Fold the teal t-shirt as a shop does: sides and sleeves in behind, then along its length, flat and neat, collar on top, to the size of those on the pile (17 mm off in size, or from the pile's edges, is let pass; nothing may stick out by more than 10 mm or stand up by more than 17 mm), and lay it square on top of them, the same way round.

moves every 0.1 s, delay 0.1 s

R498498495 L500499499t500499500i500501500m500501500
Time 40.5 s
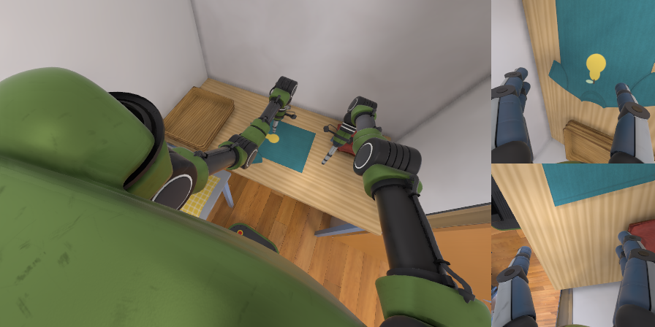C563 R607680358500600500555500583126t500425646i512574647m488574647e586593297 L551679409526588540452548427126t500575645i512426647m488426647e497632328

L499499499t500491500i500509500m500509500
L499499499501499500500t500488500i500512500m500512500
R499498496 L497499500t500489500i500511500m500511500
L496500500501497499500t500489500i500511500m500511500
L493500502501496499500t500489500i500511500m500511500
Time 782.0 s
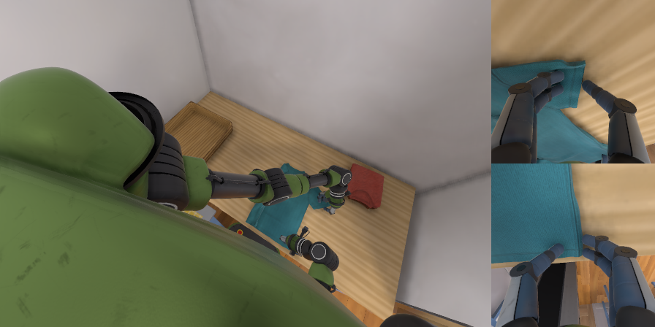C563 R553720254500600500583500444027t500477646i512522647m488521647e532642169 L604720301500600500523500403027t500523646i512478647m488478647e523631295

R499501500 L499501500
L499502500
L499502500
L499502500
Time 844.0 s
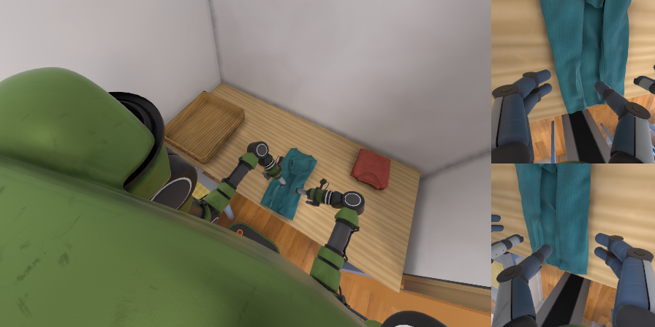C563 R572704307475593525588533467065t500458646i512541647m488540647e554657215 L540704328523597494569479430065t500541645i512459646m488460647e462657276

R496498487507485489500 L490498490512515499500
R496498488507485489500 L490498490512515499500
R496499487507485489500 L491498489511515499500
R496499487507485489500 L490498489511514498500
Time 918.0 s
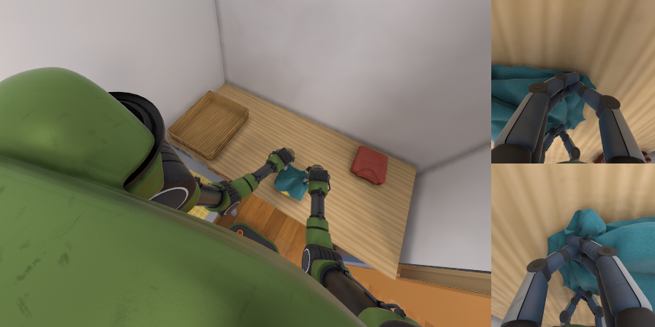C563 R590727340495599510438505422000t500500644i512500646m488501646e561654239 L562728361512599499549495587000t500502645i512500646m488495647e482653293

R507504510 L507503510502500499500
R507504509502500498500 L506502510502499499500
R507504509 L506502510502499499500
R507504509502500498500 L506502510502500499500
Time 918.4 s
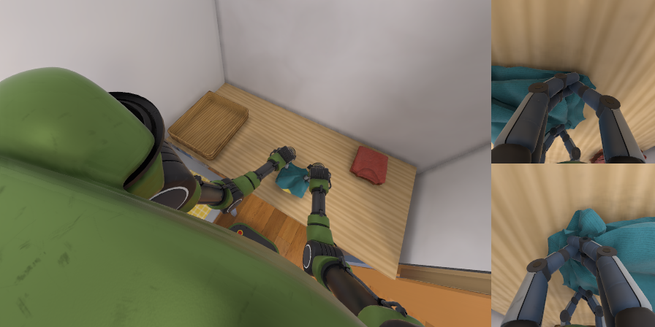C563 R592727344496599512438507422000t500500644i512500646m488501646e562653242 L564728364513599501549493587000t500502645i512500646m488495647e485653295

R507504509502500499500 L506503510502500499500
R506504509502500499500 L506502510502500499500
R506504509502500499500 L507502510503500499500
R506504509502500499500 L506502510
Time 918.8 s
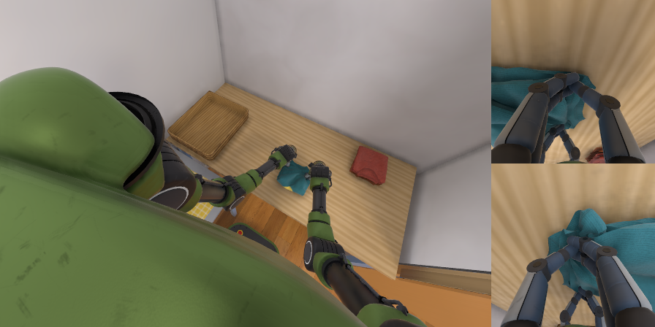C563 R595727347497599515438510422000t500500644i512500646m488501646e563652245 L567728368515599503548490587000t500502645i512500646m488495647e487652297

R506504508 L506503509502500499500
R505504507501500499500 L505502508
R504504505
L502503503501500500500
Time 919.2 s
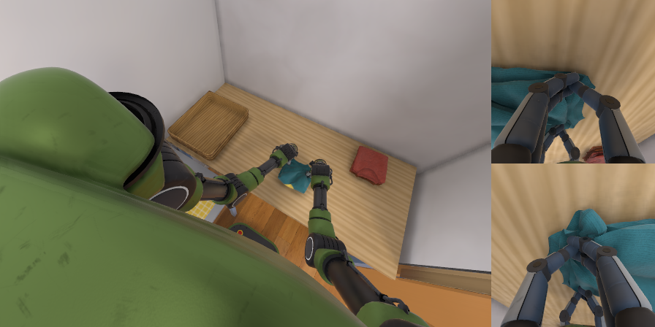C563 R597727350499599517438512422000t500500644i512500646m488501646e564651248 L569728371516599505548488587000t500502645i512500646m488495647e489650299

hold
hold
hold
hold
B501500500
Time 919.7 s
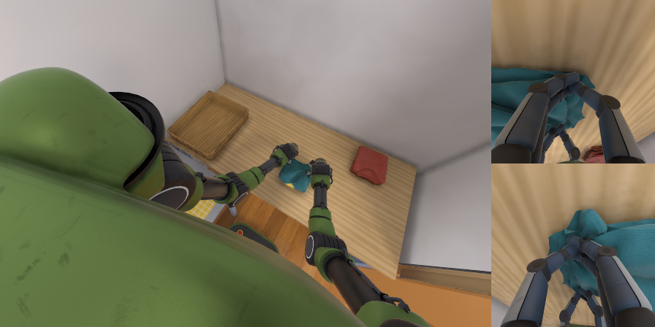C563 R597727351499599517438513422000t500500644i512500646m488501646e564650248 L570728372517598506549487586000t500502645i512500646m488495647e489650299

B508500500
R500504499500500500500 B520500500
B532500500
B540500500
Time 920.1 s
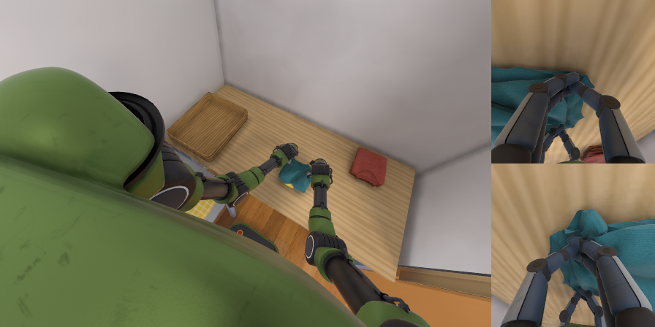C563 R598727352499598518438513422000t500500644i512500646m488501646e564651249 L570727373517598506548486586000t500502645i512500646m488495647e490650300

B543500500
B539500500
B530500500
B518500500
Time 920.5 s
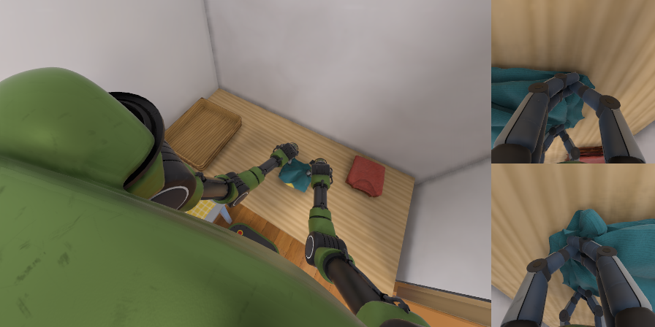C563 R597728350499599517438513422000t500500644i512500646m488501646e562650245 L569728371517598505549487586000t500502645i512500646m488495647e488650297

hold
L497502497
hold
Rm500484491
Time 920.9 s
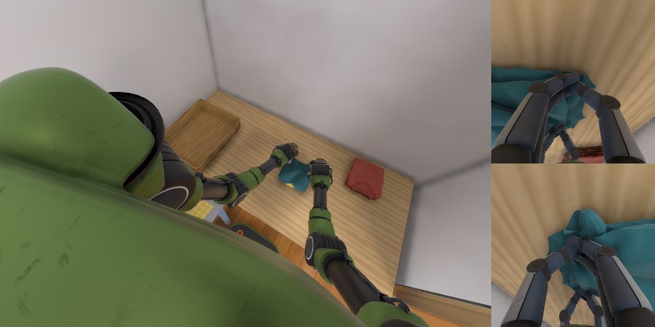C563 R597727351499598518438513422000t500499644i512499646m488500646e564651247 L569727371517598506548487586000t500502645i512500646m488495647e489650299

hold
hold
hold
R500499499500500500500 L500499499500500500500
R500498499 L500498499
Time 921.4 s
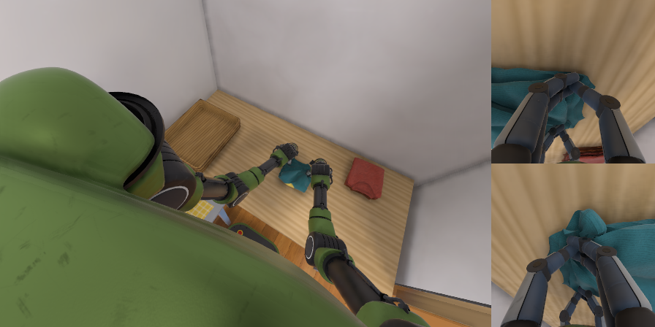C563 R597727351499598517438513422000t500499644i512499646m488501646e564651248 L569728372517598506548487586000t500502645i512500646m488495647e489650299

R499497499 L499496499
R498494498 L499493498
R497490496 L498488496
R497486495 L497483494
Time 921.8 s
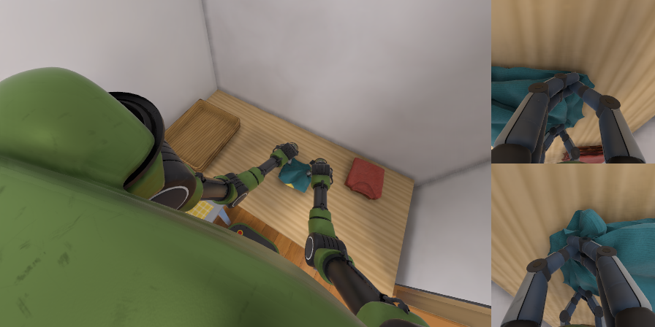C563 R597726350499598517438513422000t500500644i512500646m488501646e563651246 L569726371517598505548487587000t500502645i512500646m488495647e488650298

R496483494 L496479493
R495481493500501500500 L495478492500499500500
R494480491 L494477490
R493481489 L494477488
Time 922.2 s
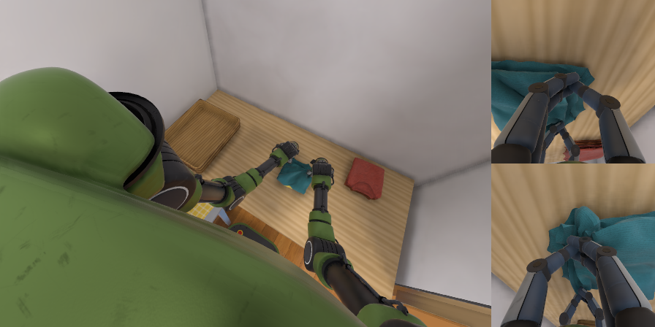C563 R596721349499598517438513423000t500500644i512500646m488501646e562652243 L568720369517598506548487587000t500502645i512500646m488495647e485652295

R491482487501500500500 L492478486501500500500
R491483486 L491479486
R490483485501500499500 L490480485501500499500
R490484485t500495502i500504501m500503501 L490479485
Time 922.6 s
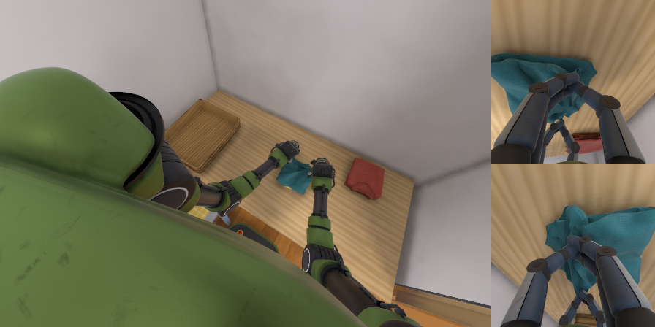C563 R593715345499598518438514423000t500500644i512500646m488501646e560654237 L565713365517598507548486587000t500502645i512500646m488495647e481654291

R490484485 L490480484501500499500
R490485485501500500500t500496501i500503500 L490480484
R490485484m500501500 L490481483
R489486483501500499500 L489481483501500500500
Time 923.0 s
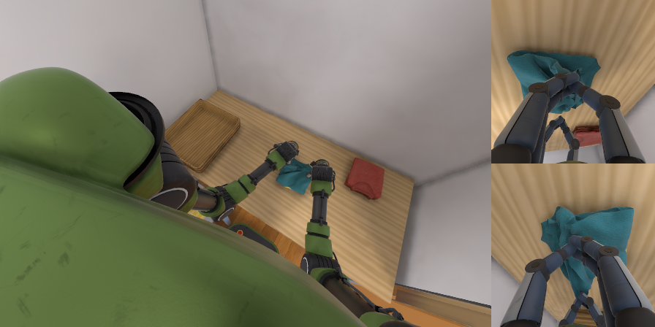C563 R590709340500598519438515423000t500496645i512503647m488503647e558655232 L562705360518598508547484587000t500502645i512500646m488495647e476655286

R489487483501500499500t500499500i500500499m500500499 L488483482
R488488483 L488485481501500499500
R488490482 L487486481
R487491482501500499500t500501500m500499500 L487487480
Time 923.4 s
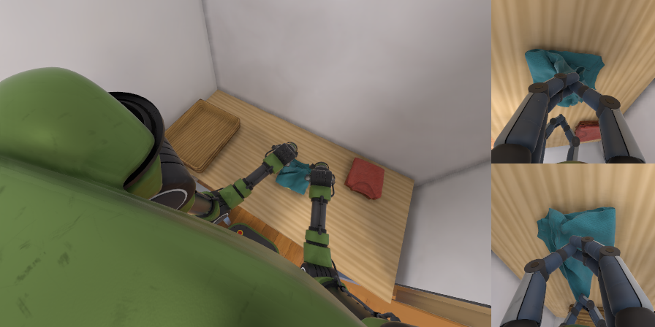C563 R586705334501598520438517423000t500496644i512503646m488503646e556656225 L558699354518598509547483586000t500502645i512500646m488495647e471656282

R488492481 L486488480501500500500
R488492481t500499500 L486488479
R488493481501500500500m500499500 L486488479501500499500
R487493482 L487488479
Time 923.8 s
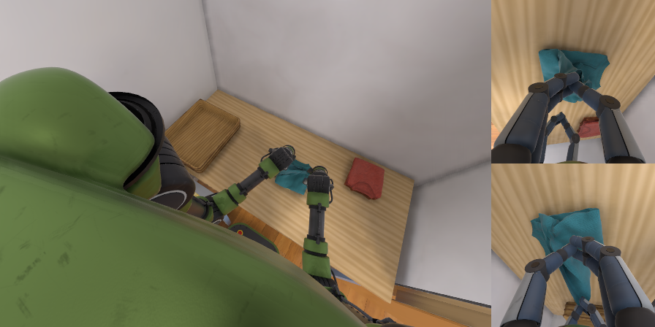C563 R582702328502598521438518424000t500497644i512503646m488504646e555657218 L554695347519598510547482586000t500502645i512500646m488495647e465657277

R489494483 L488489482
R490494485501500499500m500500499 L489491484501500500500
R492495488 L492493487
R494497491 L494495490
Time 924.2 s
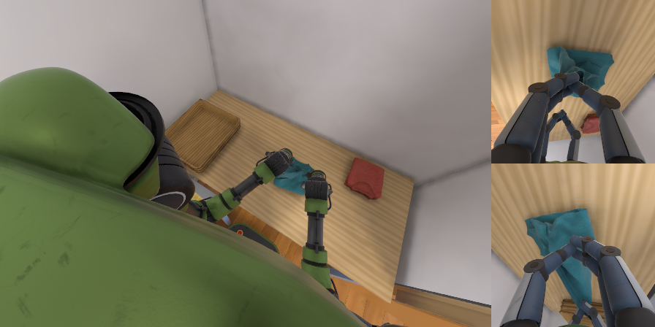C563 R578700323502597523438519424000t500496644i512503646m488503646e554657212 L550691341520597511547481586000t500502645i512500646m488495647e459657274

R496498494 L496497494
L497498496
hold
R499499499
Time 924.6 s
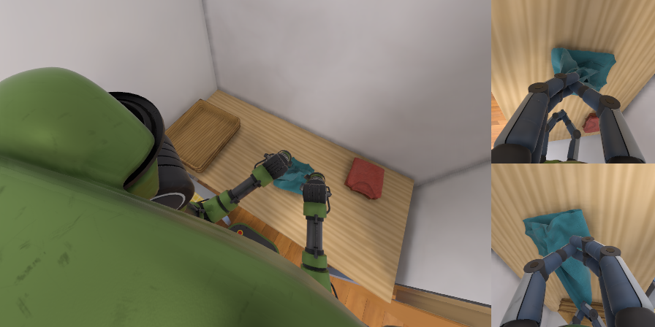C563 R577699320503597523438520424000t500496644i512503646m488504646e553657209 L548690339520597511547480586000t500502645i512500646m488495647e457657272

Rt500499500i500501500
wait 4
L499500498
hold
hold
hold
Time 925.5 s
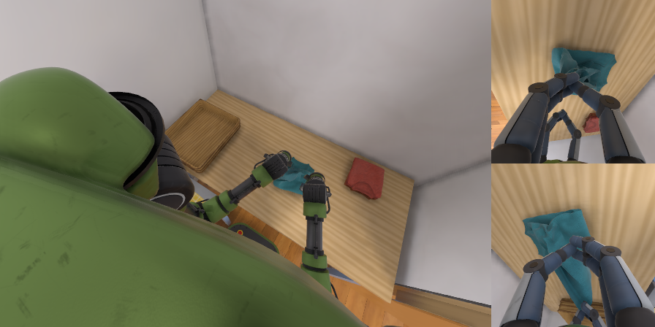C563 R576699320503597523438520424000t500496644i512503646m488503646e553657209 L548690338520597511547480586000t500502645i512500646m488495647e456657272

Ri500501500m500501500
hold
Rt500498500i500502500
R500500500t500492501i500508501m500507501
R501500501t500481502i500518502m500518502
R502500503t500479501i500523501m500523501
R504501506499500501500t500481500i500519500m500519500
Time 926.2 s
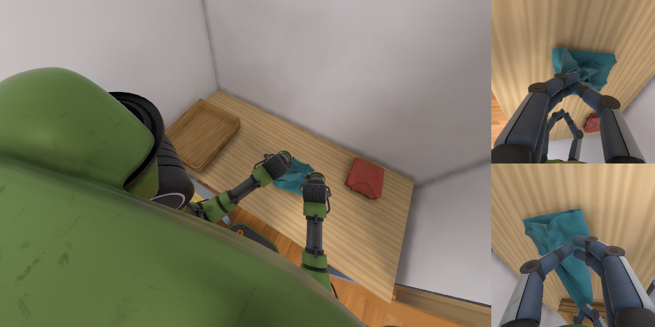C563 R577699321503597523438520424013t500485645i512514647m488514647e553657209 L548690338520597511547480586000t500502645i512500646m488495647e456657272

R506503511498500501500t500489500i500511500m500511500
R509504515498500502500i500504500m500504500
R511504519498500502500
R513505521498500502500t500500501
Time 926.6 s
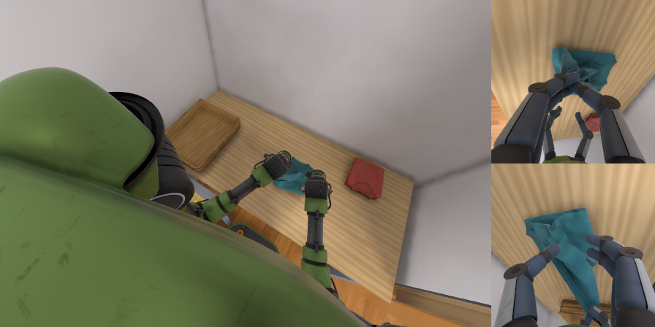C563 R579700324502598521438518424040t500471645i512528647m488528647e554657214 L548690338520597511547480586000t500502645i512500646m488495647e457657272

R514506523497500501500
R514506523497500501500t500501500i500499500
R514506523497500502500m500499500
R514505523497500502500t500501500
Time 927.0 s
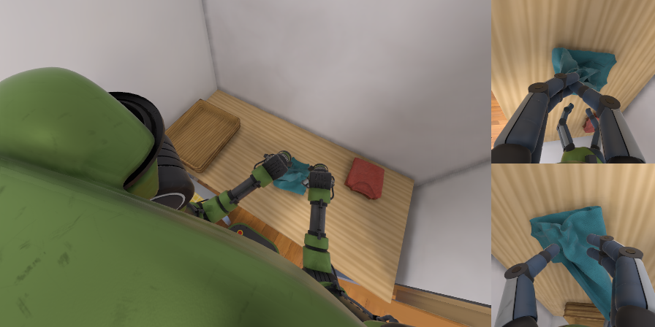C563 R583702332500598518438514423040t500471646i512528647m488528647e556657224 L548690338520597511547480586000t500502645i512500646m488495647e456657272

R514505523497500502500
R513505523497500502500
R513506523498500502500
R513508523498500502500
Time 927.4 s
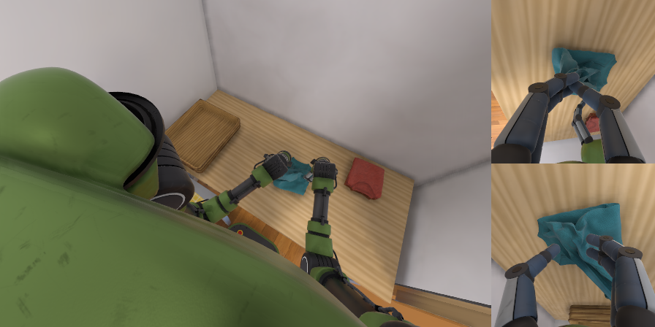C563 R589705341496599513437508423039t500471646i512527647m488527647e560654237 L548690338520597511547480586000t500502645i512500646m488495647e456657272

R513510521498500501500
R512513520498500501500
R511515518
R511516518499500501500
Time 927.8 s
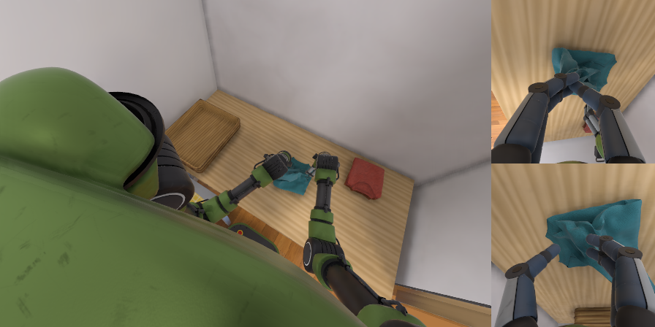C563 R593708348495599511437505422039t500472646i512527647m488527647e562652244 L548690338520597511547480586000t500502645i512500646m488495647e456657272

R510518516499500501500
R509519515499500501500
R507521511
R505522507
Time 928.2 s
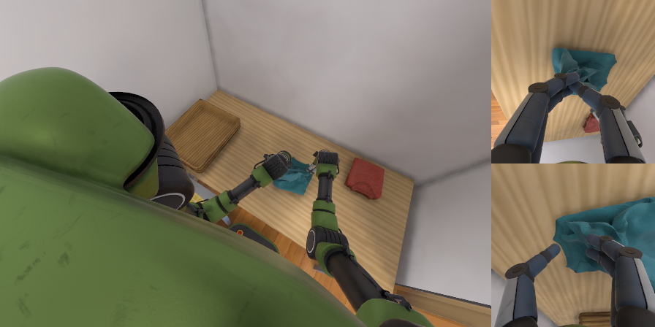C563 R597715354493599509437503422039t500472646i512527647m488527647e565648252 L548690338520597511547480586000t500502645i512500646m488495647e456657272

R502523503
R501521501
R500517499
R500512499
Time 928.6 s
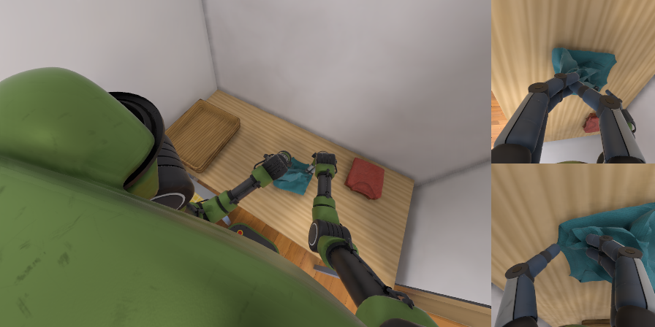C563 R598723356493599509437502422039t500472646i512527647m488527647e567646257 L547690338520597511547480586000t500502645i512500646m488495647e456657272

R500508499
hold
R499502499
hold
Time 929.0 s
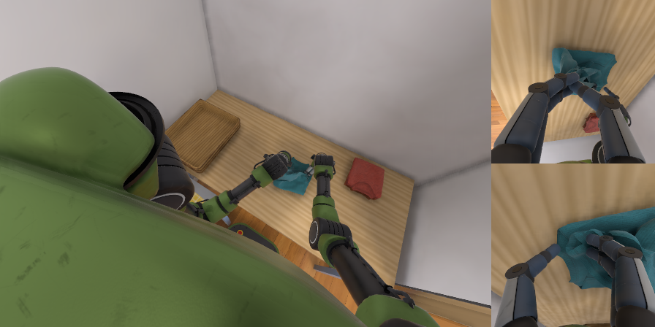C563 R598726356493599509437503422039t500472646i512527647m488527647e567645258 L548690338520597511547480586000t500502645i512500646m488495647e456657272

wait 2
R500500498t500505500i500494500m500494500
R500500497499500500500
R500500496t500505500i500494500m500494500
Rt500505500i500494500m500494500
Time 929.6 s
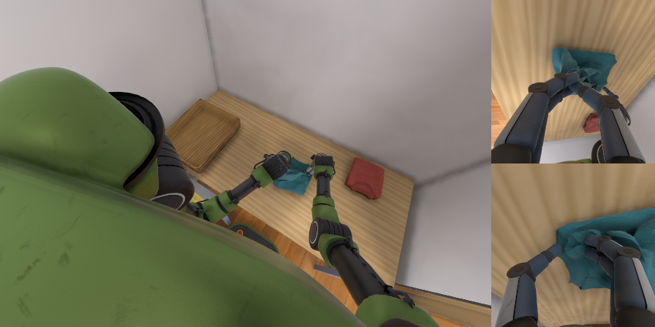C563 R598727356493599509437502422032t500475646i512524647m488524647e567645258 L548690338520597511547480586000t500502645i512500646m488495647e456657272

R499500497t500505500i500494500m500494500
R499499497t500505500i500494500m500494500
R498499497t500505500i500494500m500494500
R499499497t500505500i500494500m500494500
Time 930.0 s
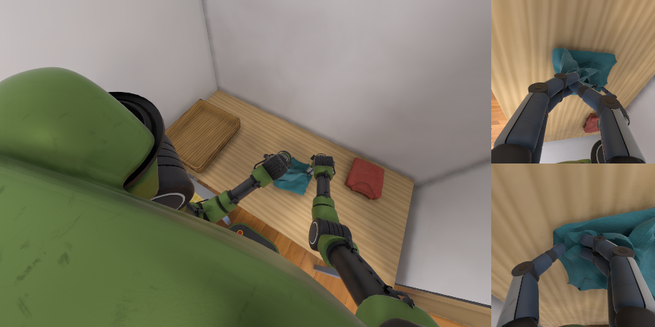C563 R598727355493599508437502422020t500481646i512518647m488517647e567646257 L548690338520597511547480586000t500502645i512500646m488495647e456657272

R499500497t500505500i500494500m500494500
R499500497t500505500i500493500m500494500
R498500497t500505500i500493500m500494500
Rt500505500i500493499m500494500
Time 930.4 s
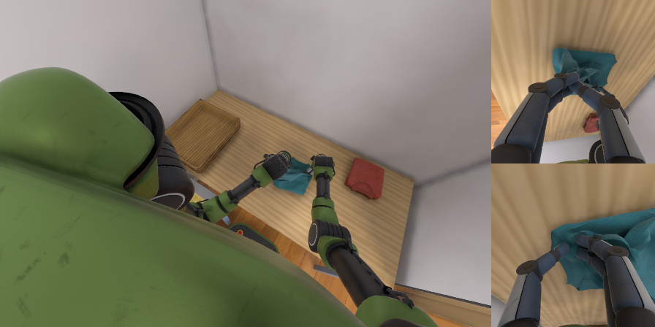C563 R597727354493599508437502422006t500487646i512511648m488510647e566646256 L548690338520597511547480586000t500502645i512500646m488495647e456657272

Rt500505500i500492499m500494500
Rt500505500i500493499m500494500
Rt500506500i500494500m500494500
Rt500506499m500496499
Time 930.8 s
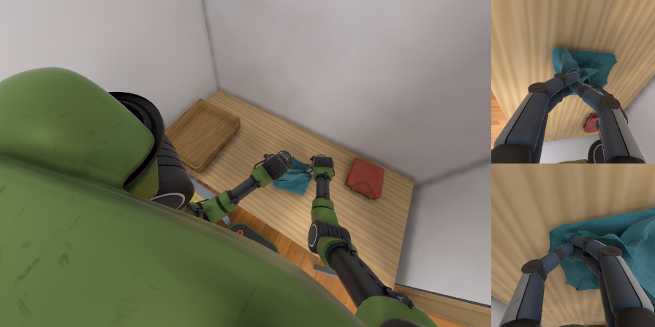C563 R597727354493599508437502422000t500492646i512505647m488504647e566647256 L548690338520597511547480586000t500502645i512500646m488495647e456657272

Rt500502499i500497499
R499499499t500511494i500490495m500490495
R499496498t500519489i500483491m500484491
R499493498t500524486i500480489m500480489
R499488496501500499500
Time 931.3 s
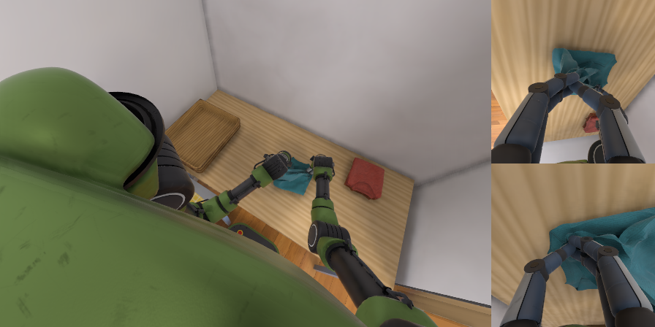C563 R597726353493599508437502422000t500497644i512501647m488501646e566647255 L548690338520597511547480586000t500502645i512500646m488495647e456657272

R498485495502500499500
R497482493503500499500t500520488
R495483492502500499500
R495484492502500499500
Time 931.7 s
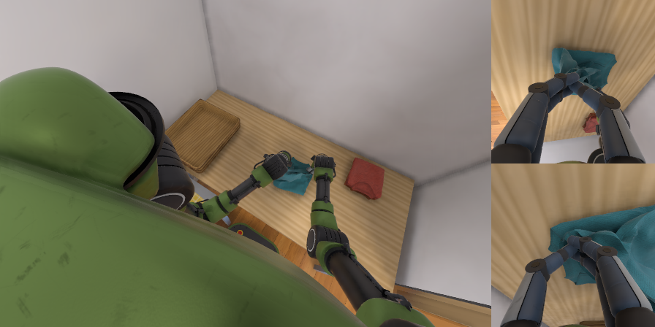C563 R596722352494599510437504422000t500498644i512500646m488500646e565649252 L548690338520597511547480586000t500502645i512500646m488495647e456657272

R495487493
R497491496
hold
hold
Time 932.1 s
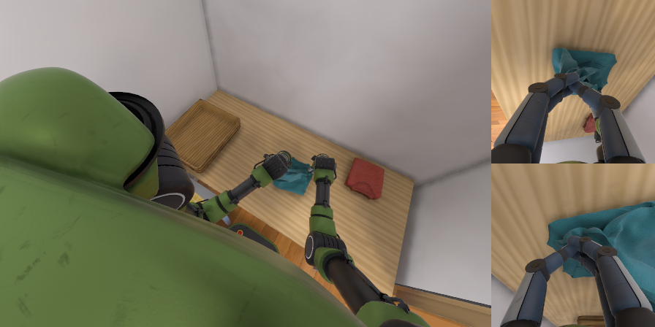C563 R595717350495599512437506422000t500498644i512500646m488500646e563651247 L548690338520597511547480586000t500502645i512500646m488495647e456657272

hold
hold
R499498498
R499497497
R497494494501500499500
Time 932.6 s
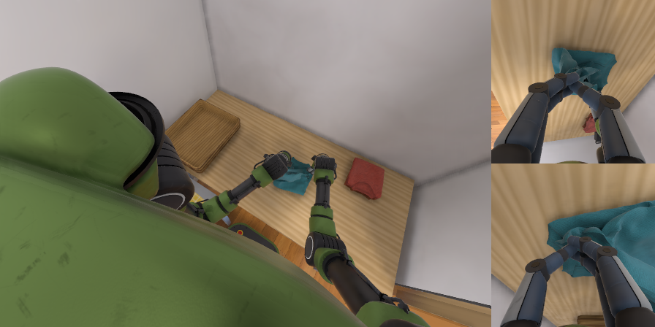C563 R595717350495599512437506422000t500498644i512500646m488500646e563651247 L548690338520597511547480586000t500502645i512500646m488495647e456657272

R495491491
R492488488502500499500
R492487486502500499500
R492486486502500498500
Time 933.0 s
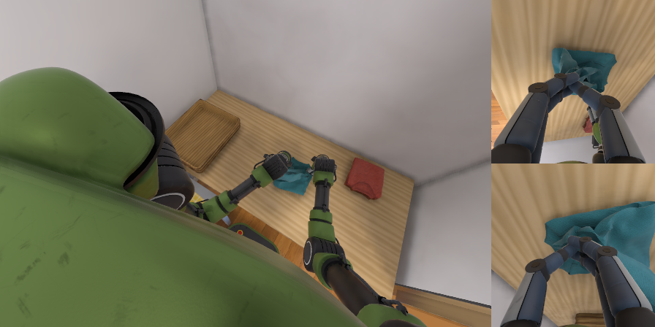C563 R593714347496599513437508422000t500498644i512500646m488500646e562652244 L548690338520597511547480586000t500502645i512500646m488495647e456657272

R492486486
R491486486502500499500
R491486486502500499500
R491487486502500499500
